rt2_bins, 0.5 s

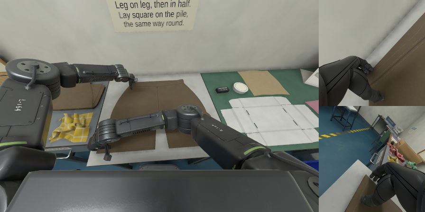R 239 271 805, 0 0 -100, -5 100 0, 48, tips 13 9 105, 18 70 106, 3 69 105, -10 70 102, -23 72 92. L 659 186 804, 0 0 -100, -100 6 0, 57, tips 13 -4 105, 18 -74 106, 3 -74 105, -10 -75 102, -23 -76 91. Base. Head 0 56. Camera 125 2 1336, 56 0 -83, 0 -100 0

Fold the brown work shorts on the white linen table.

0 128 129 124 128 128 128 103 128 128 128 128 128 128 128 128 128 128 128 128 128 128 128 128 128 123 128 128 128 75 128 128 128 128 128 128 128 128 128 128 128 128 128 128 128 128 128 128 128 128
